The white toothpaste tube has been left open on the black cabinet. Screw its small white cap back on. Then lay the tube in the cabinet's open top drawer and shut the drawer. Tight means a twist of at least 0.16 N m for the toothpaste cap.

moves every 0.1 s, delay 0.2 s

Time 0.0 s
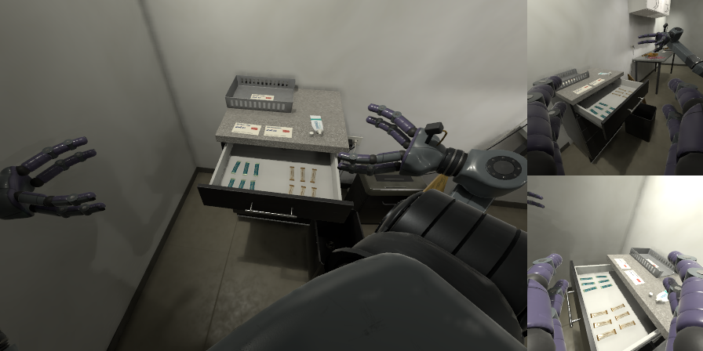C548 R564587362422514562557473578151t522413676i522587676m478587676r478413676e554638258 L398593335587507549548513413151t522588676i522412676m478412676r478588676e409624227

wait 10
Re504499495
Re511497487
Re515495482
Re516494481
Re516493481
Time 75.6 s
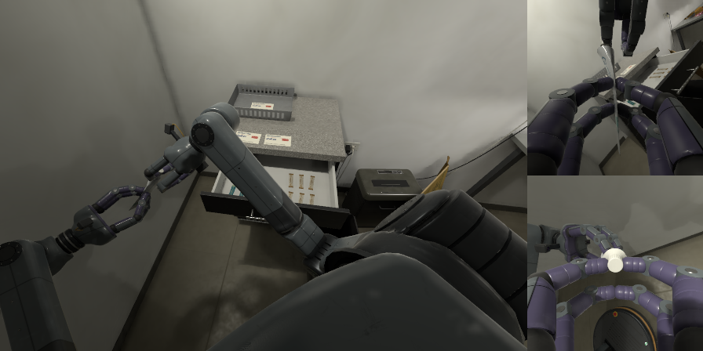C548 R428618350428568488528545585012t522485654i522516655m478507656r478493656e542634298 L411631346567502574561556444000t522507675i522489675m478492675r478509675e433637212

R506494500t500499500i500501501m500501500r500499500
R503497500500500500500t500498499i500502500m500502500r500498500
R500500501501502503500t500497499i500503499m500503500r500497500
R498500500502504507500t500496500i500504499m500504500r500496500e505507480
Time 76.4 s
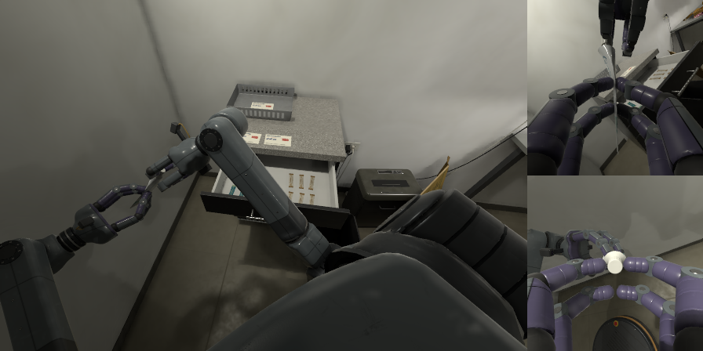C548 R429616350417556497528545585029t522476655i522524655m478517656r478483656e548638283 L412630347568501573560557444000t522507675i522489675m478492675r478509675e434637212

R496501500509513523500
R497502501507510519500
R499502501504506511500
R500501501501503504500
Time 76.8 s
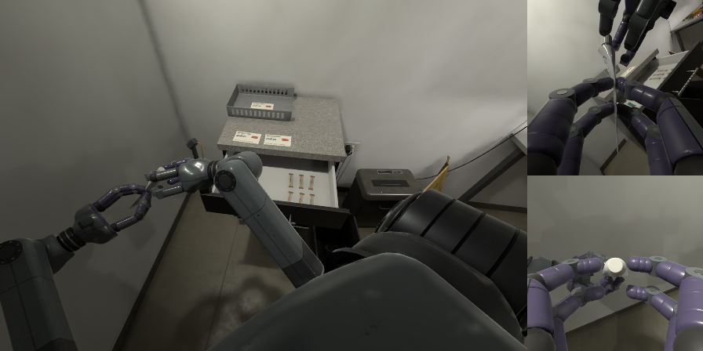C548 R426615351405523519528545585030t522475656i522525656m478525656r478476656e553638258 L412629347568501573560557444000t522507675i522489675m478492675r478509675e433637213

hold
hold
R500501499t501505500i500496500m500496500r500504500
R501502499t501506500i500495500m500495500r500505500
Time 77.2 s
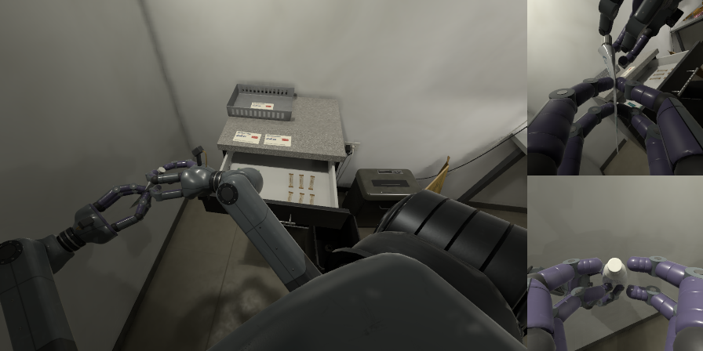C548 R426615352404516524529545585030t522475656i522525656m478525656r478476656e553638255 L412629347568501573560557444000t522507675i522489675m478492675r478509675e433637213

Ri500495500m500495500r500505500
Rt500503500i500495500m500495500r500505500
Rt500502500i500495500m500495500r500505500
R500500499t500502500i500495500m500495500r500505500
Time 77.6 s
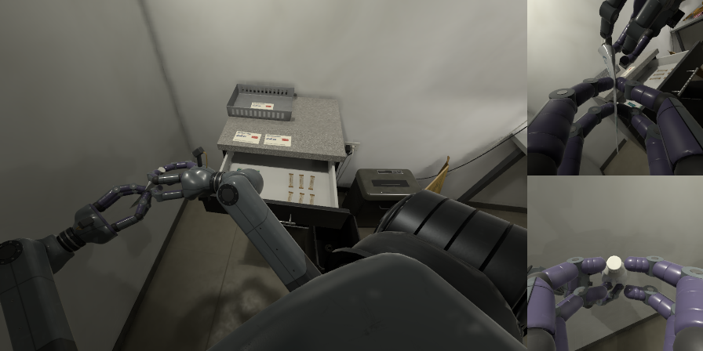C548 R426616351404516524529545585020t523481656i522520656m478520656r478480656e553638255 L412629347568501573560557444000t522507675i522489675m478492675r478509675e433637213

Rt500503500i500495500m500495500r500505500
Rt500498500i500500499m500495500r500505500
Rm500495499r500505499
R500500500m500495500r500505500
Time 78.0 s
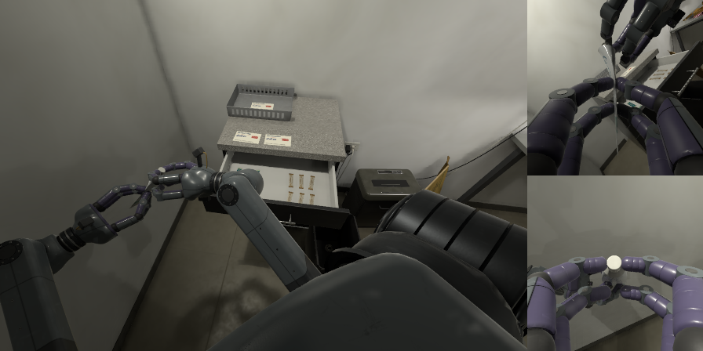C548 R427616351404516524529545585015t522482657i522516657m478515656r478486656e553638255 L412629347568501573560557444000t522507675i522489675m478492675r478509675e433637213

Rm500495500r500505500
Rm500495500r500505500 Li500534481r500469482
Rt500505499i500496499m500497498r500503498
Rt500510495i500489494m500491493r500510493
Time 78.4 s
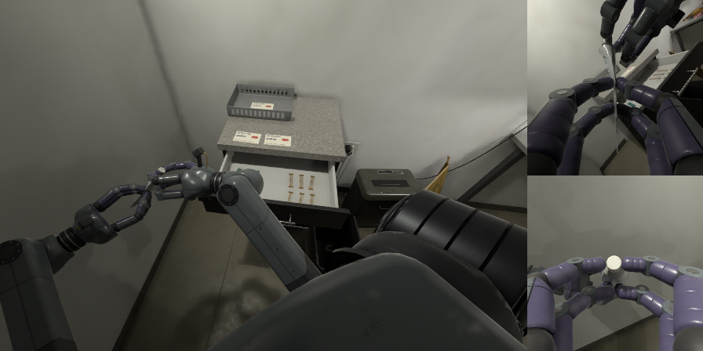C548 R426616351404516524529545585018t522480656i522517656m478509656r478491656e553638255 L412629347568501573560557444000t522507675i522489675m478492675r478508675e433637213

Rt500514493i500482490m500484488r500516488
Rt500513492i500481488m500483487r500517487
Rt500513493i500480489m500482488r500518488 Lt500483492i500526487m500521490r500477488
Lt500494497i500509496m500507497r500492496
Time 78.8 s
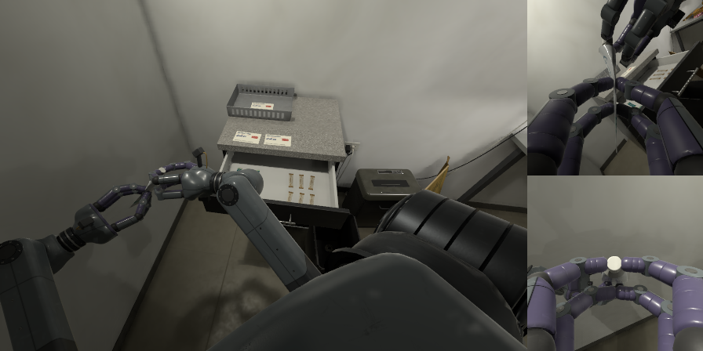C548 R426616351404516524529545585012t523484655i522516655m478507654r478494654e553638255 L412629347568501573560557444000t522507675i522489675m478492675r478508675e433637213

Lt500501500i500499500m500499500r500501500
Lt500502500i500498500m500498500r500502500
Lt500503500i500497500m500497500r500503500
Lt500504500i500497500m500496500r500503500
Lt500513500i500488500m500488500r500512500
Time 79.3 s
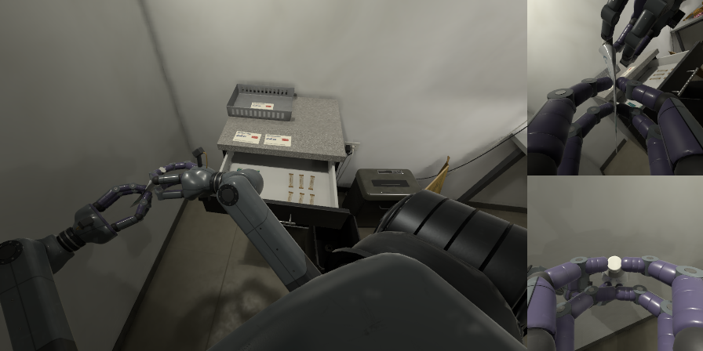C548 R426616351404516524529545585012t523485655i522516655m478507654r478494654e553638255 L412629347568501573560557444004t522510676i522486676m478489676r478511676e433637213

Lt500516500i500485500m500485500r500516500
Li500489500m500487500r500513500
hold
Lt500502500
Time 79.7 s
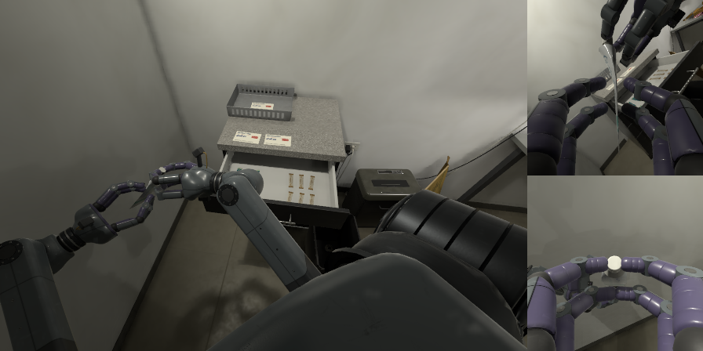C548 R426616351404516524529545585012t523485655i522516655m478507654r478494654e553638255 L412629347568501573560557444032t522525676i522474676m478476676r478525676e433637213

hold
L500500499
L497500496
L492499491
L484499483
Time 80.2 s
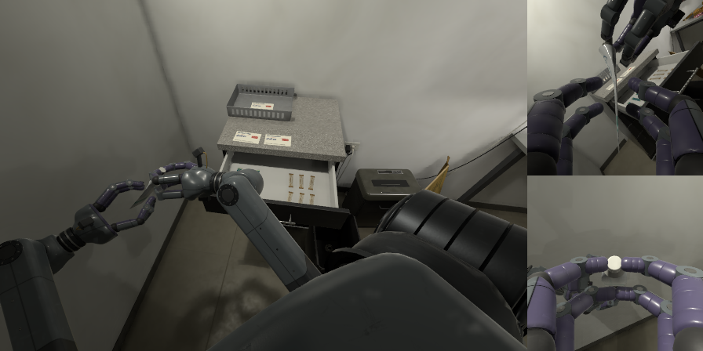C548 R426616351404516524529545585012t523485655i522516655m478507654r478494654e553638254 L411629346568501573560557444035t522527676i522472676m478473676r478527676e433637212

L477500476e495500490
L474498469
R501500500501500500500 L472494465
R505500503504500497500 L475487463
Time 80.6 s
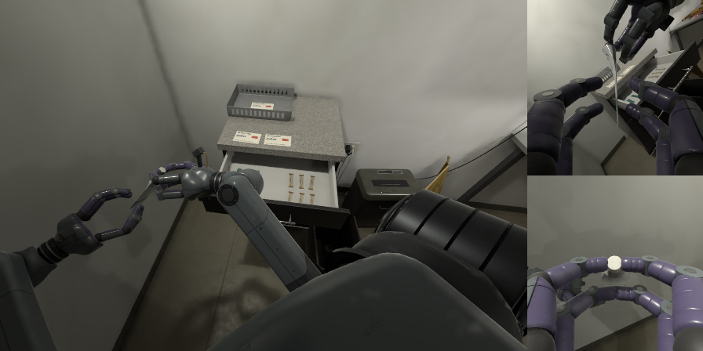C548 R427616351404516524529545585012t523485655i522516655m478507654r478494654e554638255 L402629336568501574560557444035t522527676i522472676m478473676r478527676e431637207

R511501506507500493500 L480481463
R520502511514500487500 L484476463
R530503516521499481500 L486474463
R537504520525497475500 L488476467
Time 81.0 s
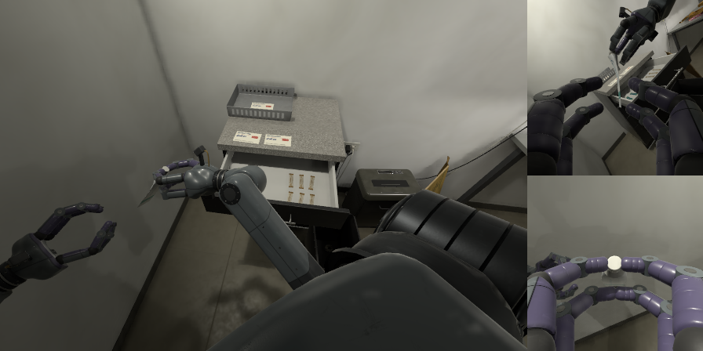C548 R432617354407524526533530590012t523485655i522516655m478507654r478494654e558638258 L392621319568501574560557444035t522527676i522472676m478473676r478527676e428636199

R540505523527495471500 L490480473
R541506524527492470500 L493486482
R541506525526489469500 L496492490
R541506525524487468500 L498497496
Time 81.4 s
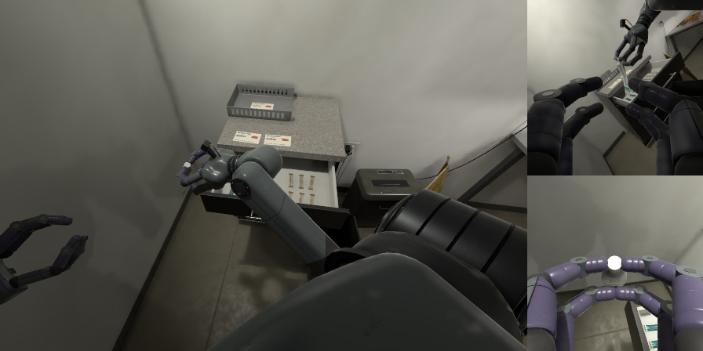C548 R450620364420549534527478594012t523485655i522516655m478507654r478494654e574634275 L388612307568501574560557444035t522527676i522472676m478473676r478527676e426635193

R541506524522486468500 L500499499
R541506524519484467500
R541506524517482466500
R541506524515480466500
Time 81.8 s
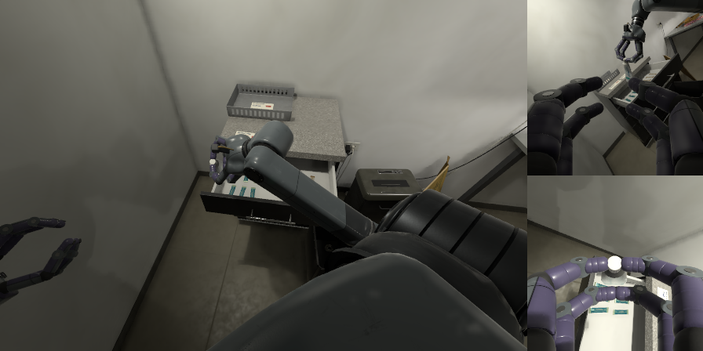C548 R469624375442571540485443581012t523485655i522515655m478507654r478494654e590621297 L387612305568501573560557444035t522527676i522472676m478473676r478527676e426635192

R541507524512479466500
R540506524509477466500
R540507525507476466500
R540507525504476467500
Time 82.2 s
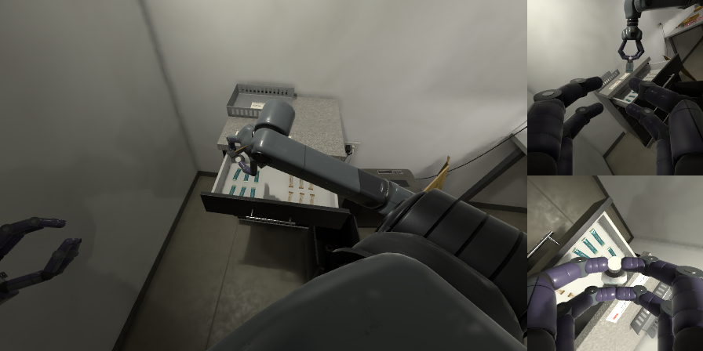C548 R488627386470586541432451555012t523485655i522515655m478507654r478494654e601601315 L387612306568501573560557444035t522527676i522472676m478473676r478527676e426635192

R538510523501477469500
R532517520499480474500
R525527516498485480500i501480488
R515540511499491488500
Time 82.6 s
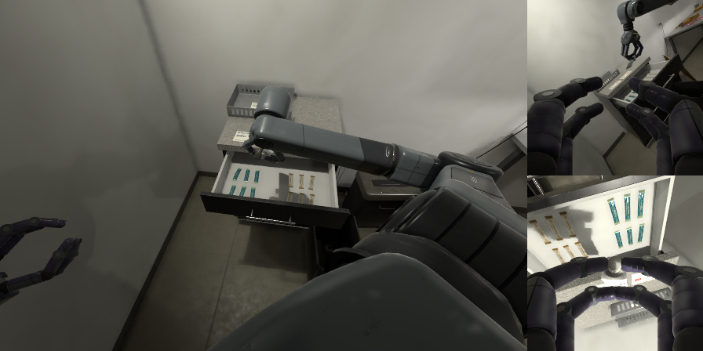C548 R506633396499592538404489524012t523485656i522516655m478507654r478494654e604585325 L387612306568501573560557444035t522527676i522472676m478473676r478527676e426635192

R506549507500496495500
R502554505
R501554507501500500500
R501548514503500500500
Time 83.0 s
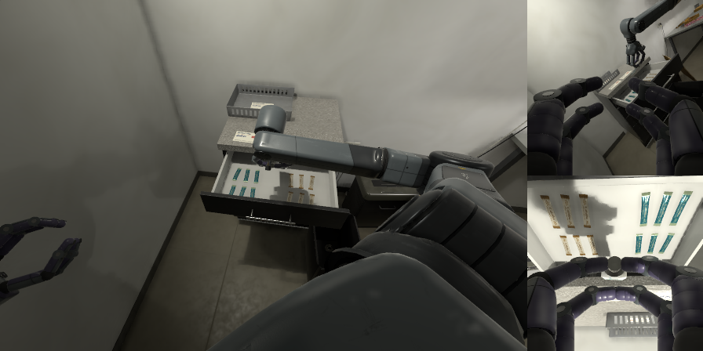C548 R511654401506593537401501515012t523485656i522515655m478507654r478494654e602589325 L387612306568501573560557444035t522527676i522472676m478473676r478527676e426635192

R502540522506500500500
R502534527507500501500
R503531529507500501500
R503529525508500500500
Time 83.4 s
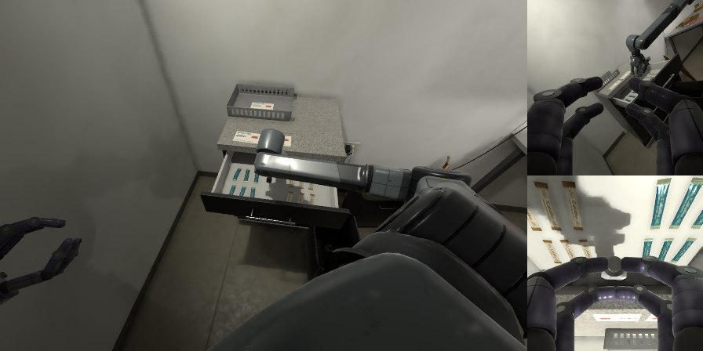C548 R512673410507590542401501515012t523485655i522515655m478507654r478494654e597598323 L387612306568501573560557444035t522527676i522472676m478473676r478527676e426635192

R502527519508500500500
R500524513508500500500
R499522508509500500500i501479488
R499522505509500500500i501479488
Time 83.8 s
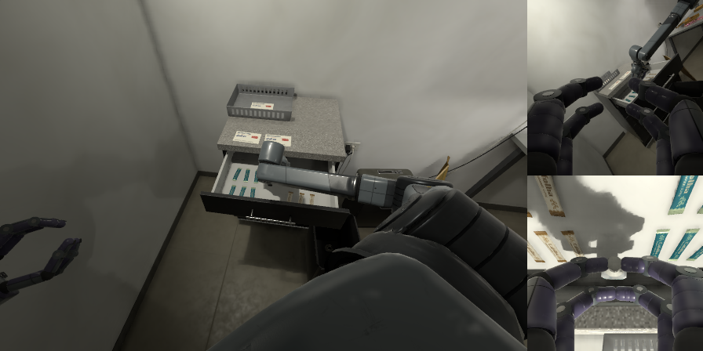C548 R514685420509585551401501515012t523485656i522515655m478507654r478494654e591604322 L387612306568501573560557444035t522527676i522472676m478473676r478527676e426635192

R500521504508501500500i501479488
R500517504507501500500i501480488
R499512502505500500500i501480488
R499506501i501480488
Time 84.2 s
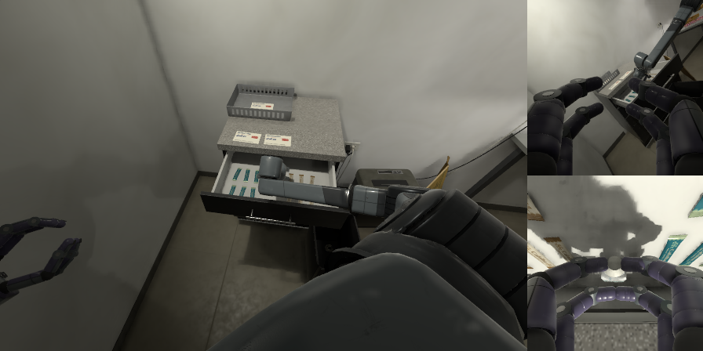C548 R514693423511579560401501516012t523484656i522515655m478507654r478494654e588609320 L387612306568501573560557444035t522527676i522472676m478473676r478527676e426635192

R499502499i501480488
Ri501480488
Ri501480488
Rt499510494i501484491m500486492r500514492
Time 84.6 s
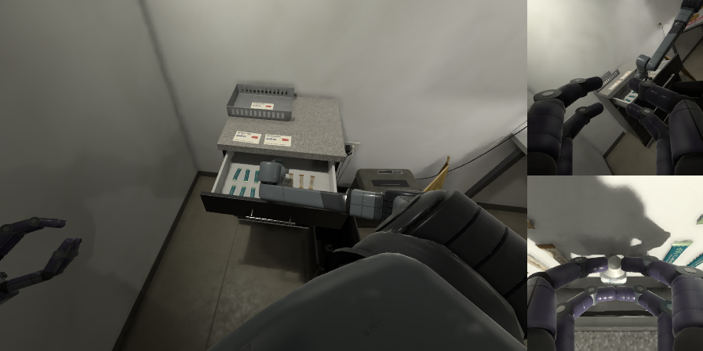C548 R514695423510578562401501516012t523484656i522515655m478507654r478494654e588610319 L387612306568501573560557444035t522527676i522472676m478473676r478527676e426635192

R500502500t500503499i500494498m500495498r500505498
R500503500t500499500i500501500m500501500r500499500
Rt500498500i500502500m500502500r500498500
Rt500497499i500503499m500503499r500497499
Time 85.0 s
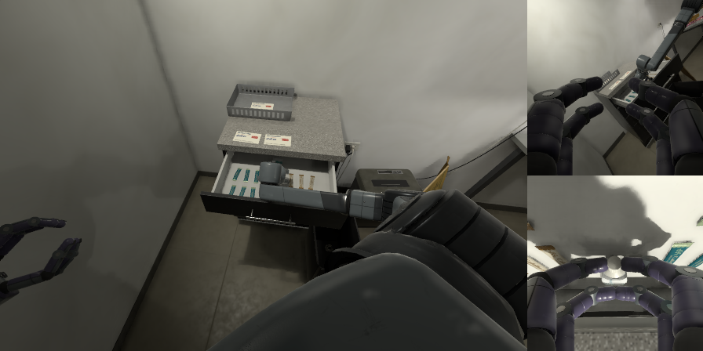C548 R514696423510578562401501516013t523483656i522516656m478508655r478493655e587610319 L387612306568501573560557444035t522527676i522472676m478473676r478527676e426635192

Rt500496499i500504499m500503499r500496499
Rt500488501i500512500m500515501r500484501
R500495500t500491501i500510500m500516501r500484501
R500488500t500495501i500505501m500513502
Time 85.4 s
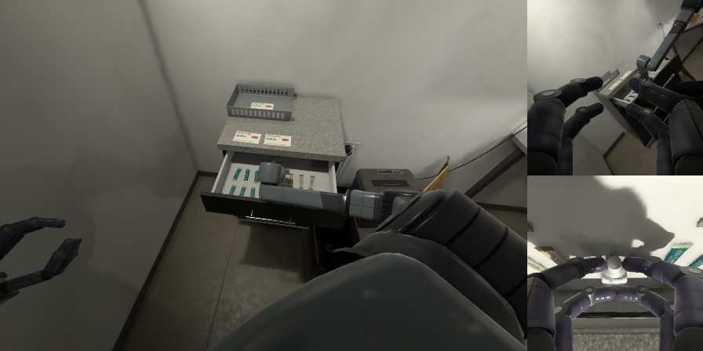C548 R514696423510578562401501516024t523478656i522521655m478513654r478487654e587610319 L387612306568501573560557444035t522527676i522472676m478473676r478527676e426635192

R500478500t500501499m500507501
R500468500r500497501
R500458500
R501453499500500500500
